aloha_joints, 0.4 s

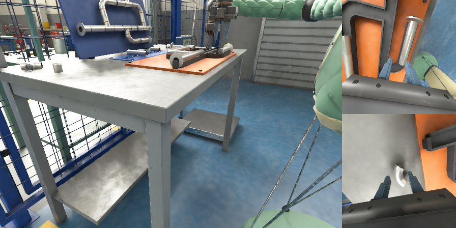R joints 81 72 -79 103 -93 92 -155, 725 -532 831, 0 0 -100, -10 99 0, 46. L joints 105 -1 -97 99 103 -80 17, 572 -305 895, 0 0 -100, -99 -16 0, 34. Torso joints 503. Camera 182 568 943, 55 -72 -43, -79 -61 1
[1.826, -0.017, -1.699, 1.728, 1.794, -1.400, 0.303, 0.31, 1.407, 1.262, -1.378, 1.802, -1.621, 1.614, -2.713, 0.42, 0.503]

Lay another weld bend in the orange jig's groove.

[1.829, 0.142, -1.698, 1.780, 1.794, -1.428, 0.102, 0.42, 1.394, 1.263, -1.385, 1.799, -1.627, 1.595, -2.716, 0.06, 0.503]
